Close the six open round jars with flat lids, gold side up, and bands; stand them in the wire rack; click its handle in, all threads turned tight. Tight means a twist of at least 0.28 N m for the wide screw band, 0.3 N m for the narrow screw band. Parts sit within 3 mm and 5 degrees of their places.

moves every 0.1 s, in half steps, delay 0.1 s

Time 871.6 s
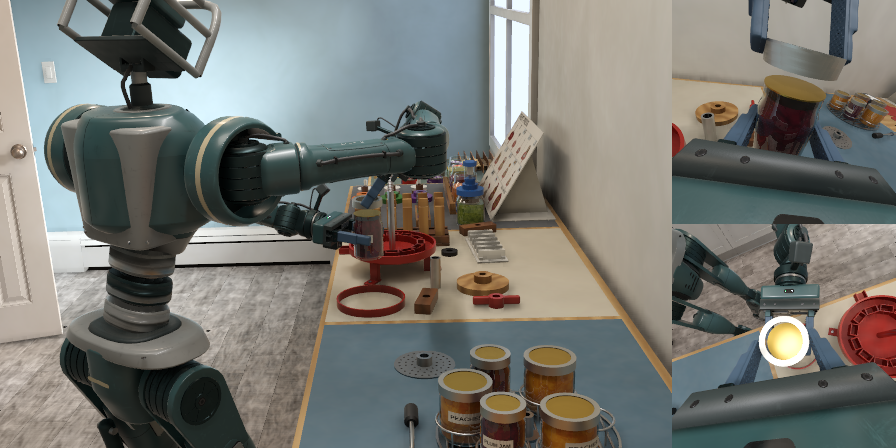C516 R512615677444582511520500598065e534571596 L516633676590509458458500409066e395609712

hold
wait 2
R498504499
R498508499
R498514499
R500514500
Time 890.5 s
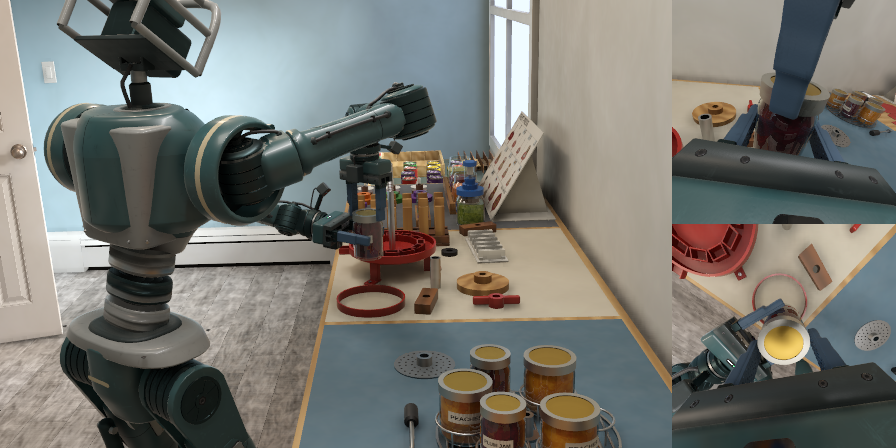C516 R511623676500600500571500429066e529555604 L516633676589509456456500410065e396608713

R501500498500538500500
R501500498501528498500
R501500498499520497500
R501500498498512499500
hold
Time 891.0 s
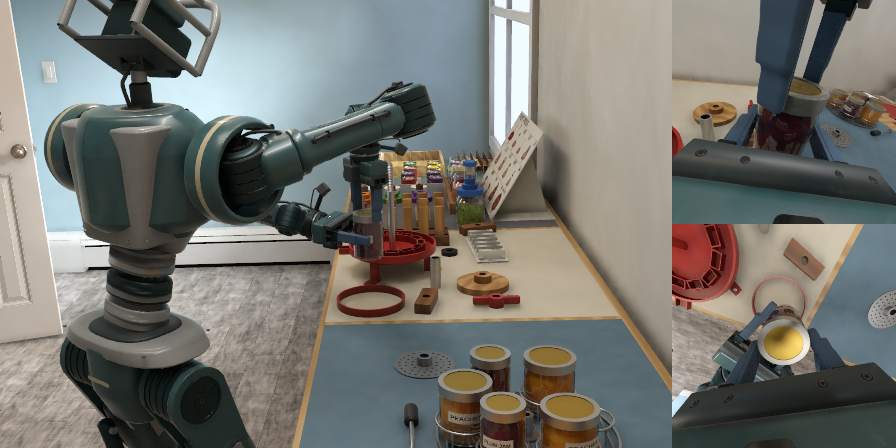C516 R511623676500600500552500415065e529554605 L516633676590509457456500410065e396608713

R503500499
hold
hold
hold
L499498504500496500527
hold
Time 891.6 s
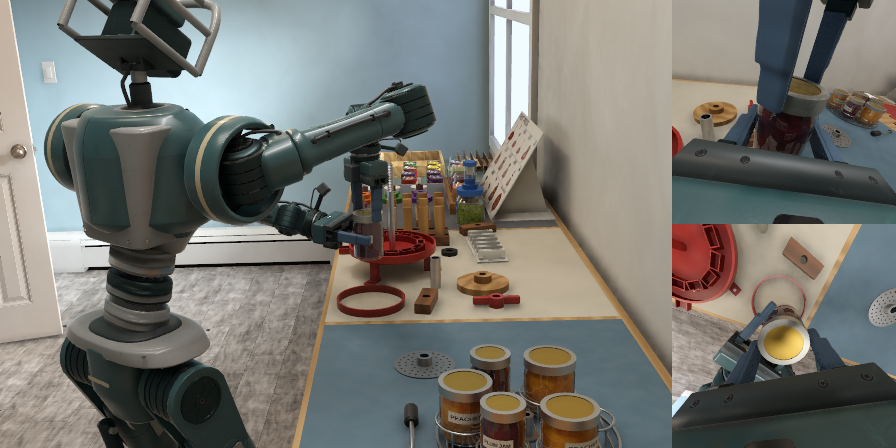C516 R511623676500600500551500414065e529554605 L516633676590509457457500410066e396608712

hold
hold
hold
L501502498
R500496500
